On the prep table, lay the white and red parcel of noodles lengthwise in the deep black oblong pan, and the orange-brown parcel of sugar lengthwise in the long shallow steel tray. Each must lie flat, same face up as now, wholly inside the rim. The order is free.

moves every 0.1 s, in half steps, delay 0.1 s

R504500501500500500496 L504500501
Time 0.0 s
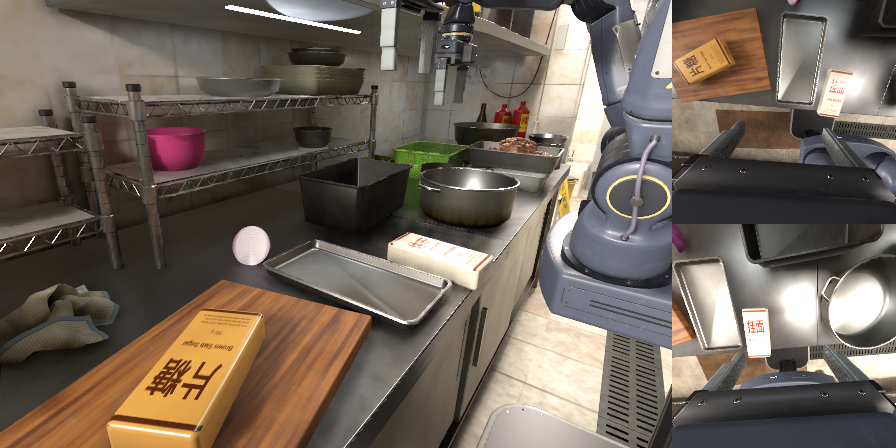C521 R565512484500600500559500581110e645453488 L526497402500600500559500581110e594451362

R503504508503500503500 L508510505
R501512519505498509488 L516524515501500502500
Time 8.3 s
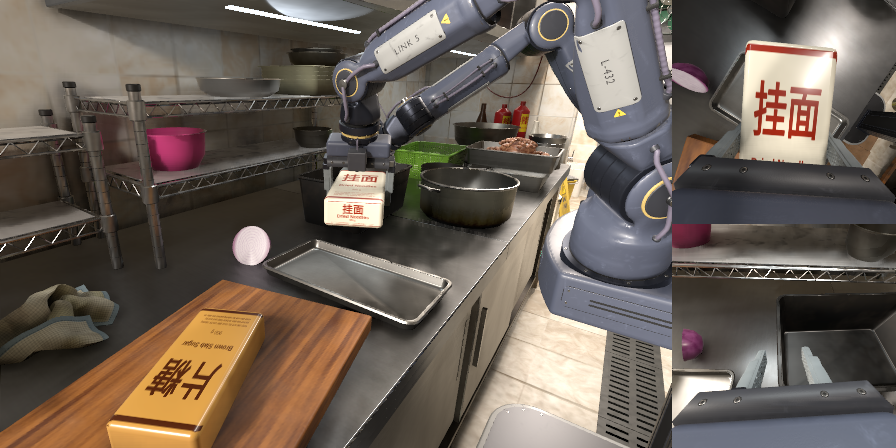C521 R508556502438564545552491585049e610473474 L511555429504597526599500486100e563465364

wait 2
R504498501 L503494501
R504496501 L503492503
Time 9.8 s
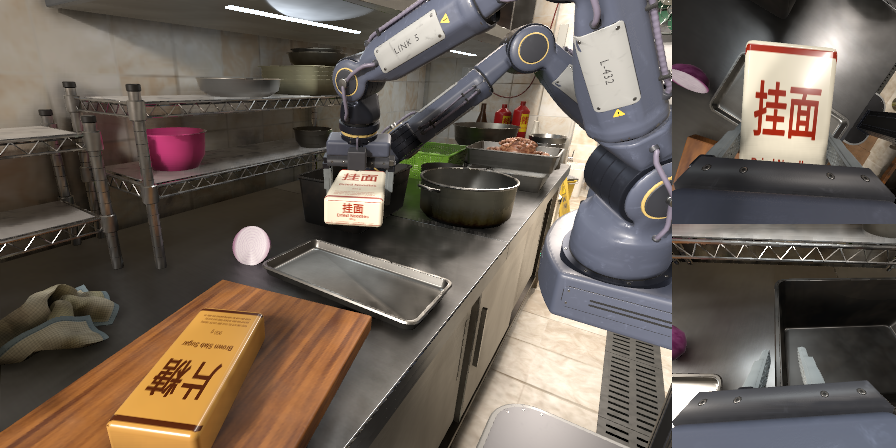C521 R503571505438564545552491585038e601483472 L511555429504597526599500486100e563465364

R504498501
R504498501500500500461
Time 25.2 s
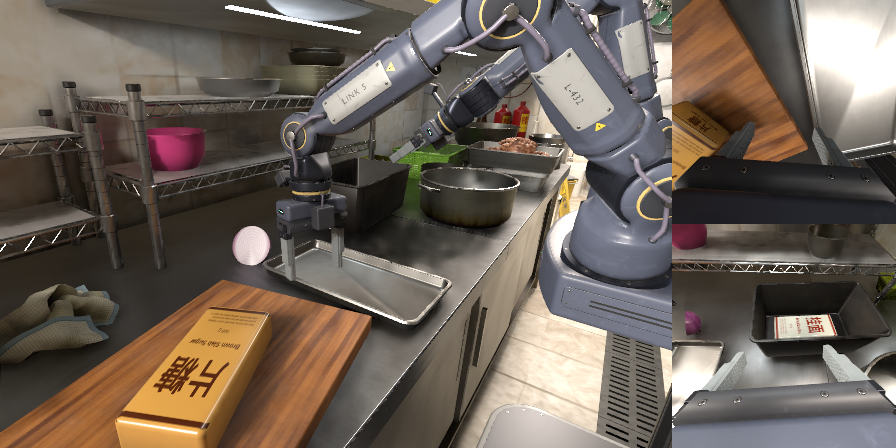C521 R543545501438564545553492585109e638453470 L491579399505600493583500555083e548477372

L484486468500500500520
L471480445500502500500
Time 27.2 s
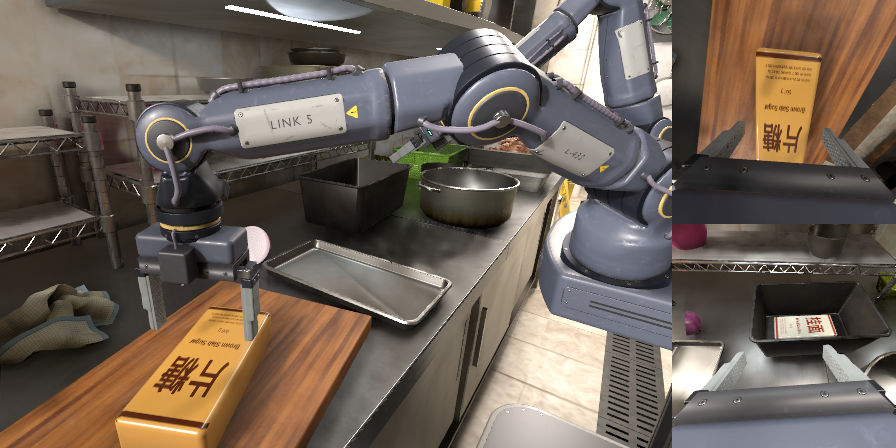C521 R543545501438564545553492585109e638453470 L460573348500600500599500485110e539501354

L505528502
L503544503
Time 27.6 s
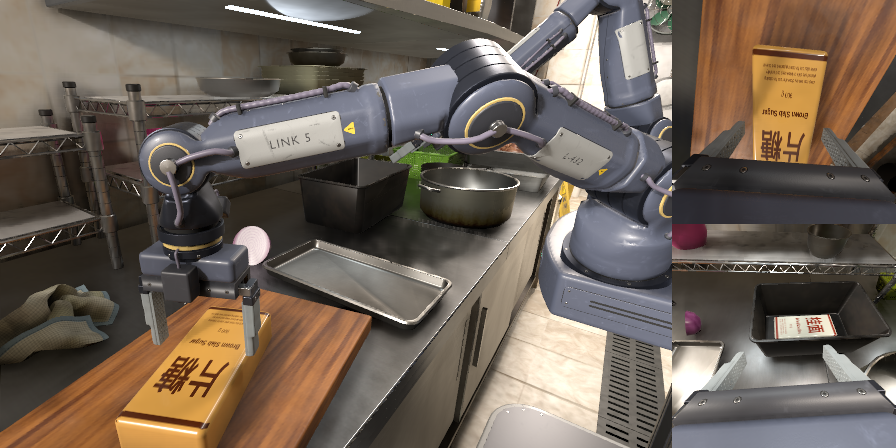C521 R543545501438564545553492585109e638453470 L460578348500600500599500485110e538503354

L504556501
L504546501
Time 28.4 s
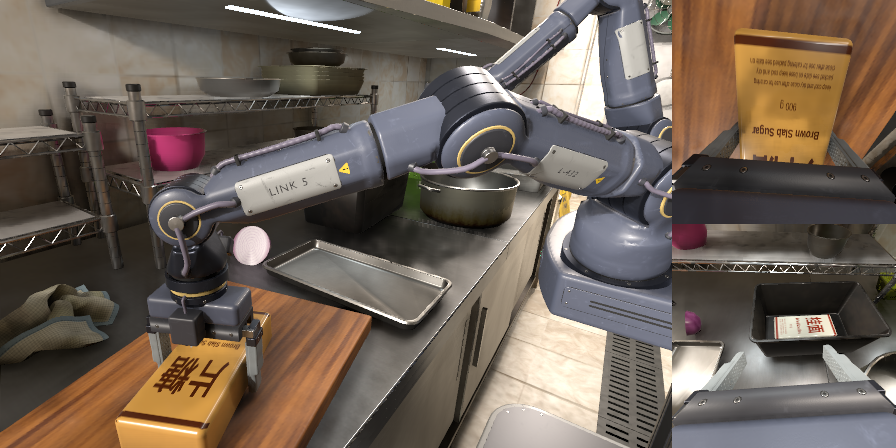C521 R543545501438564545553492585109e638453470 L460592348500600499599500485110e536510354

hold
hold
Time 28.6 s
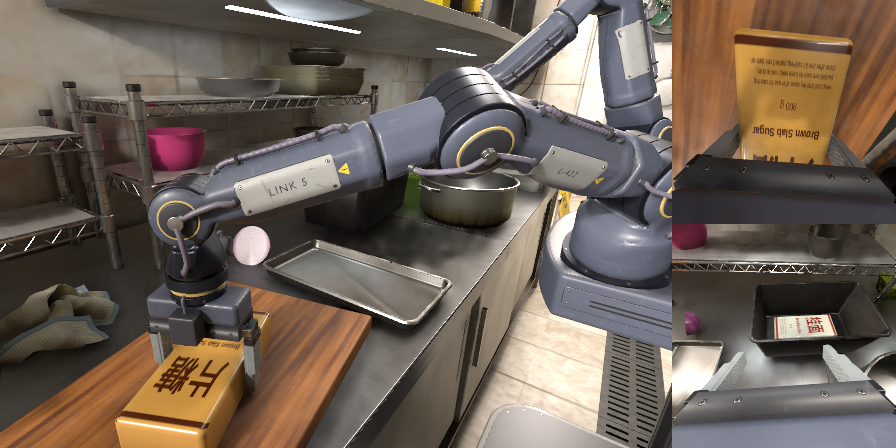C521 R543545501438564545553492585109e638453470 L460592348500600500599500485100e536510354

hold
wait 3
L505482502
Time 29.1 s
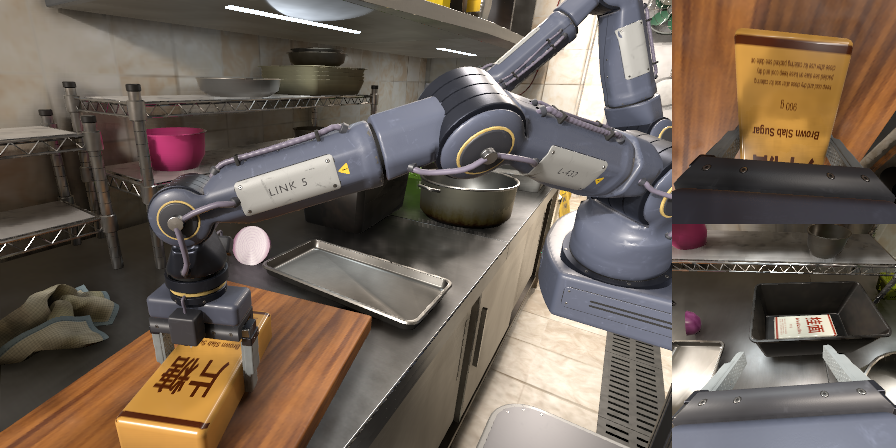C521 R543545501438564545553492585109e638453470 L460592348500600500599500485100e536510354

L509460507501498502500
L517434524501492502500
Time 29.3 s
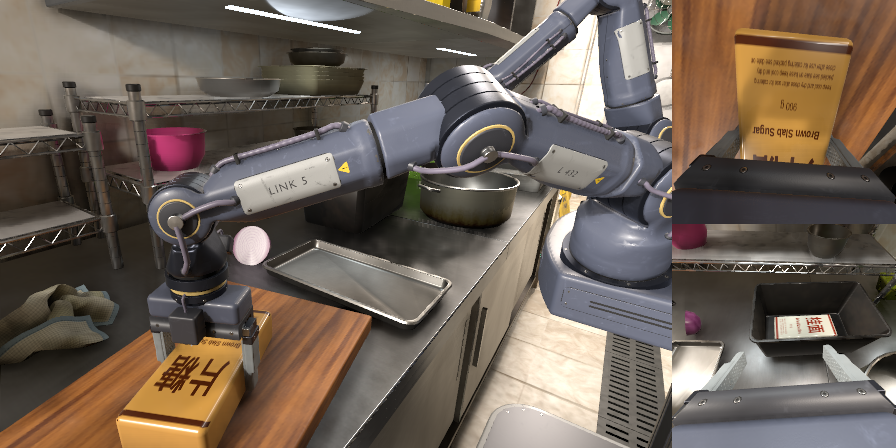C521 R542545501438564545553492585109e638453470 L460591348501600500599499485100e536510354

L528422543500484500500e515446507
L541444566500476500500e519442512
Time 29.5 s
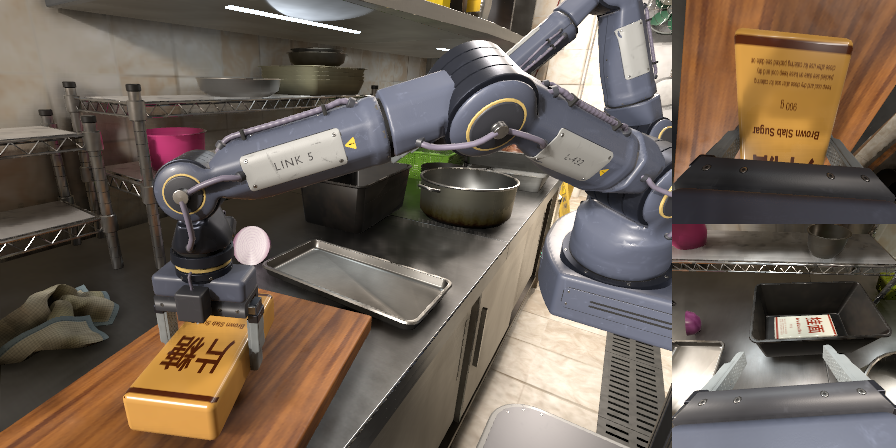C521 R543545501438564545553492585109e638453470 L462586350500600500599500487100e538504354

L551474581500468500500
L558492588500466500500
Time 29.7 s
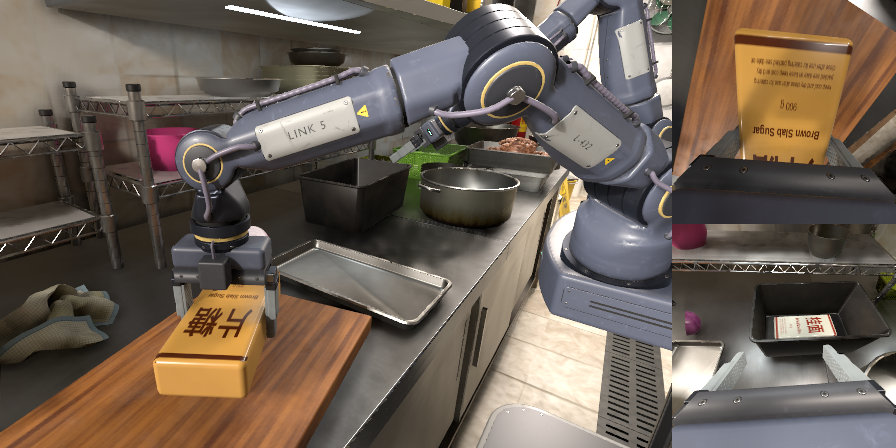C521 R543545501438564545553492585109e638453470 L467580359500600500600500500100e542496354

L558490589500464500500
L557492586502466499500
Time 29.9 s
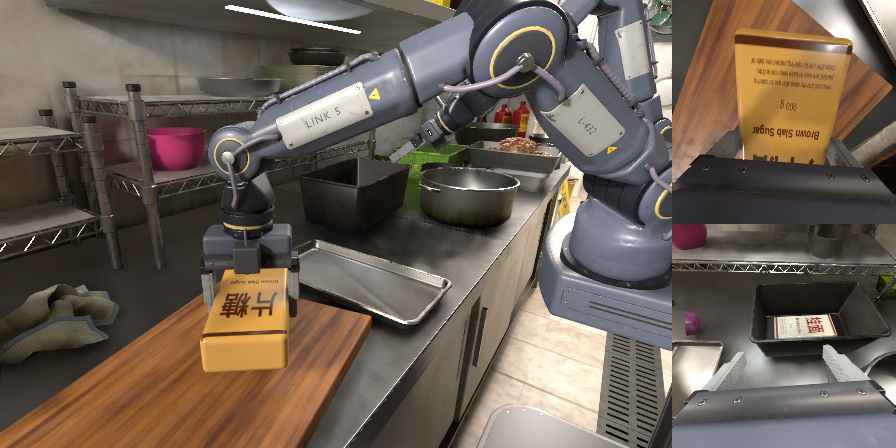C521 R543545501438564545553492585109e638453470 L473580369500600499599500514100e544489357

L556494588502466499500
L555494586500464500500
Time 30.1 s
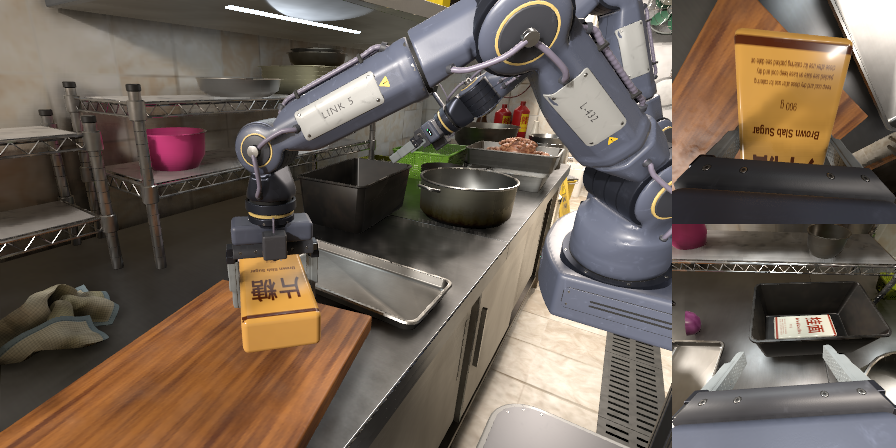C521 R543545501438564545553492585109e638453470 L479580379500600500596500528100e547484360

L555492586500466500500
L555492586500466500500
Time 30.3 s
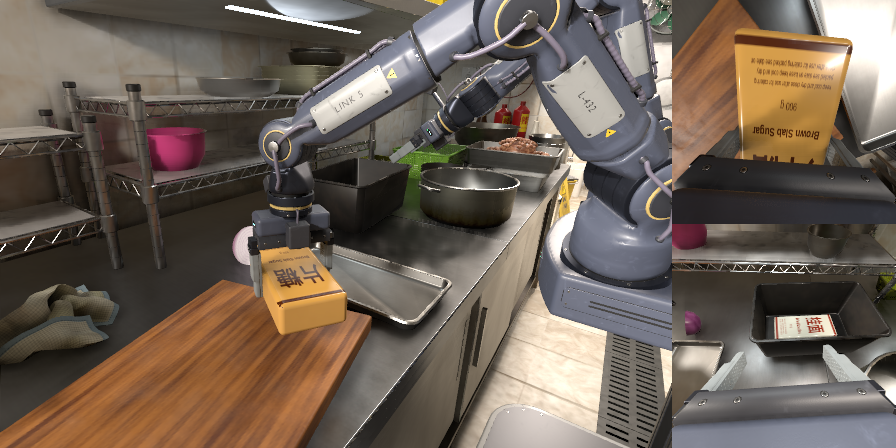C521 R543545501438564545553492585109e638453470 L484580389500600500591500541100e548480364

L555494586500466500500
L555494586500466500500
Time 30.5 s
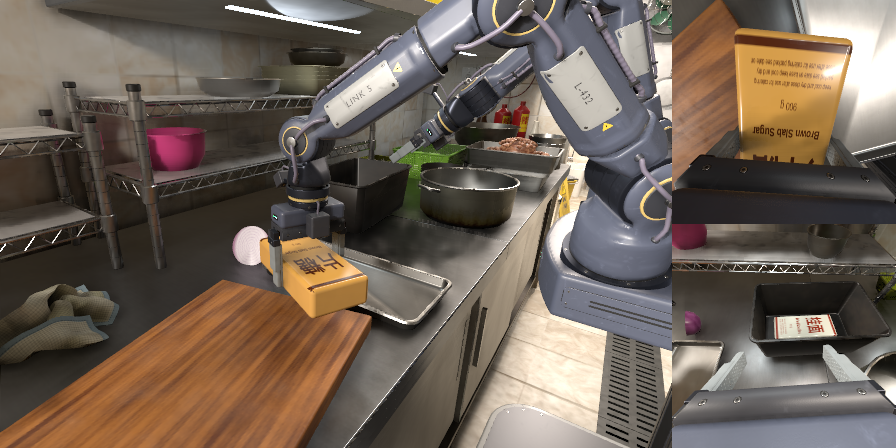C521 R543545501438564545553492585109e638453470 L490580398500600500585500553100e550476368

L556494588502464499500
L558496589502464499500
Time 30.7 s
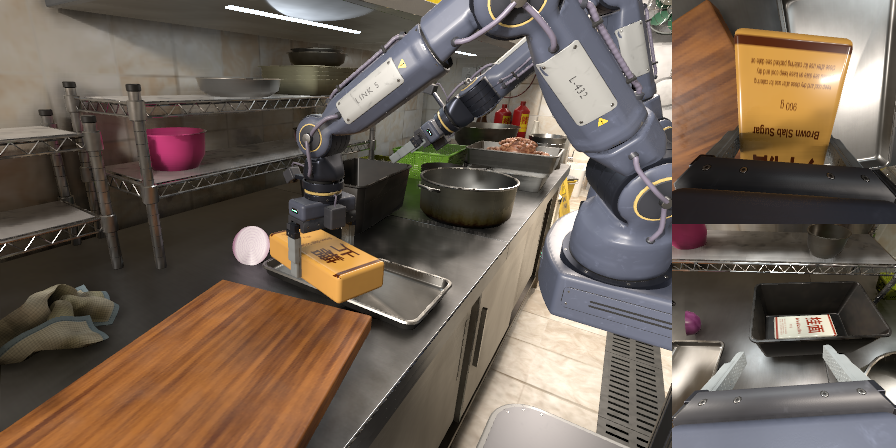C521 R543545501438564545553492585109e638453470 L496580408500600499577500564100e551474373

L558502588500466500500
L552522579500474500500
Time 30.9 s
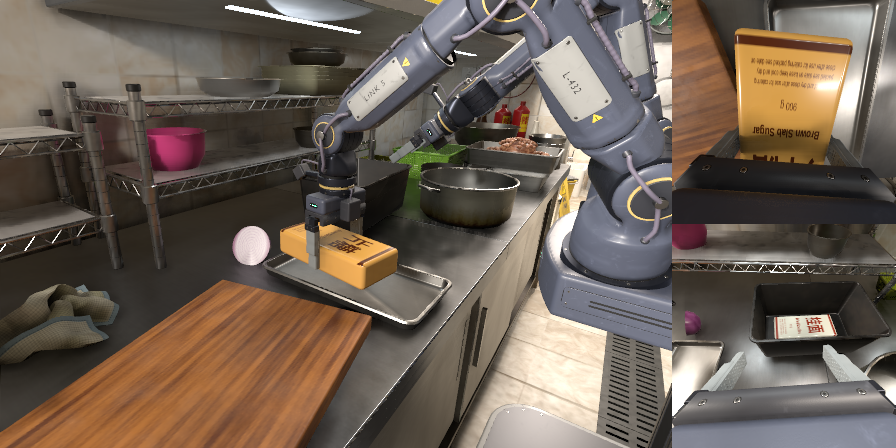C521 R543545501438564545553492585109e638453470 L502580418500600500567500574100e552472378

L544538567500484500500
L530538547e474530539
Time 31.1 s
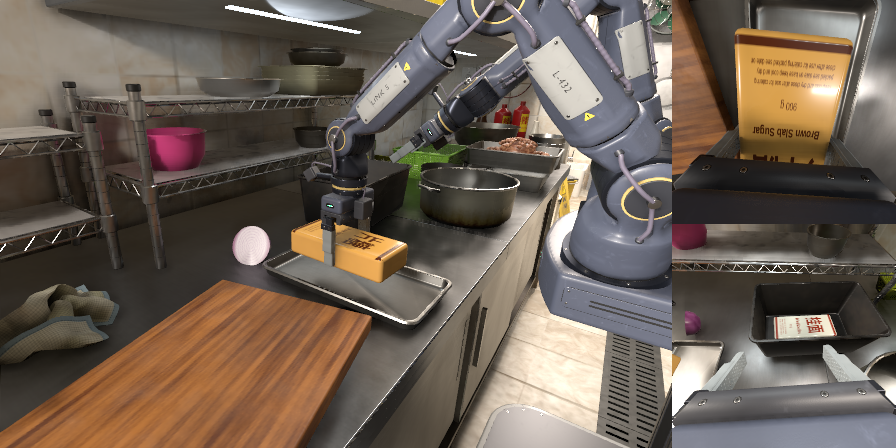C521 R543545501438564545553492585109e638453470 L507584426500600500560500580100e551472383

L521528528
L510514511
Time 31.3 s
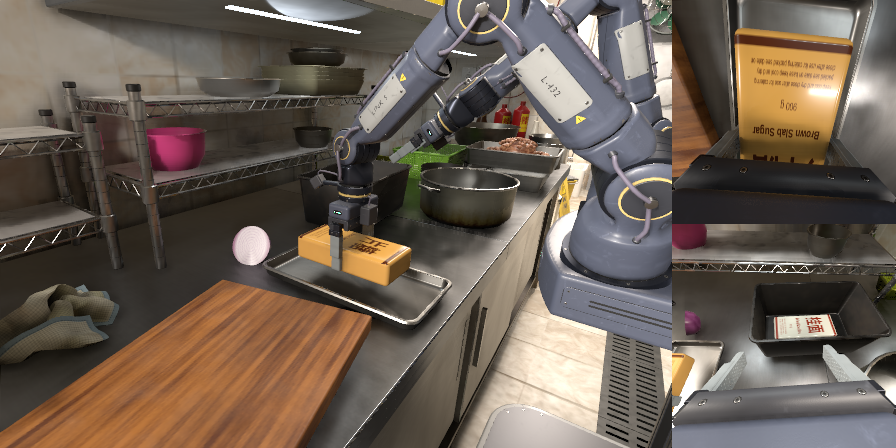C521 R543545501438564545553492585109e638453470 L509587430500600500559500581100e549474388

hold
hold
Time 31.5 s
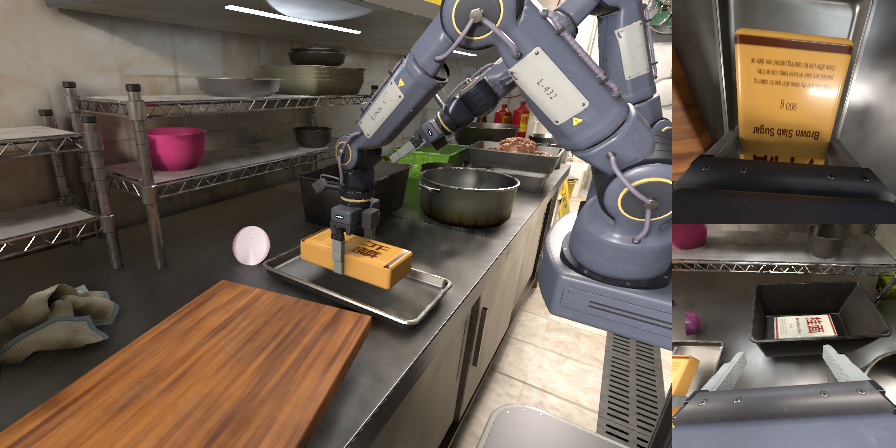C521 R543545501438564545553492585109e638453470 L510590432500600500559500581100e548475389

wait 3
L502494499
hold
hold
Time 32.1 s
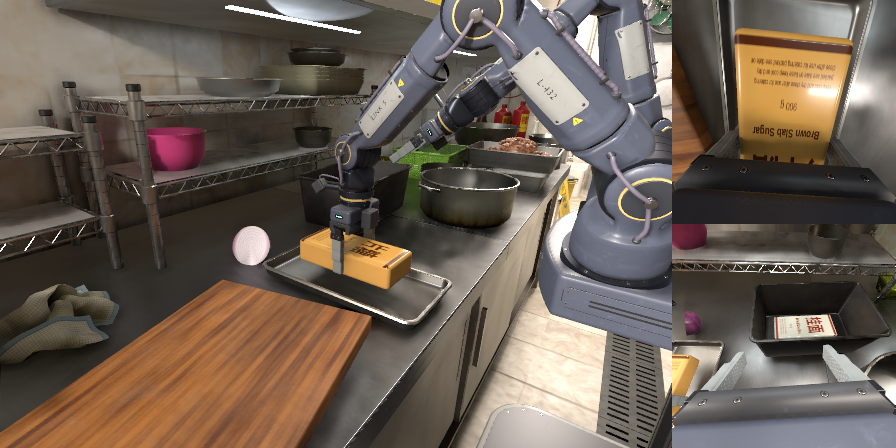C521 R543545501438564545553492585109e638453470 L510590432500600500559500581100e548475389

hold
L504506499
L504520499
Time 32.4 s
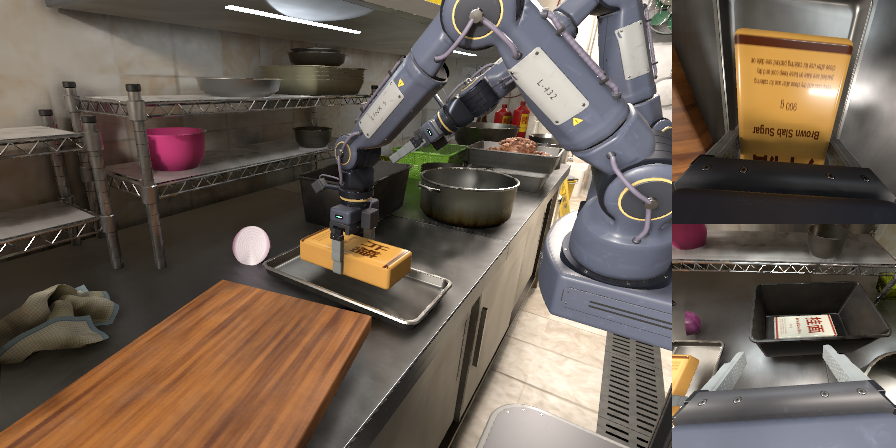C521 R543545501438564545553492585109e638453470 L510590432500600500559500581100e548476389

L502528499
L503528501
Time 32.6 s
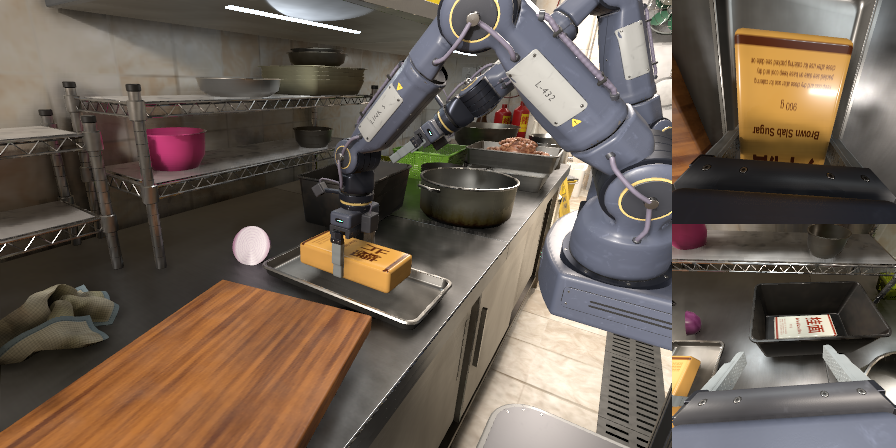C521 R543545501438564545553492585109e638453470 L510593431500600500559500581100e547477390

L504522499
L504514499
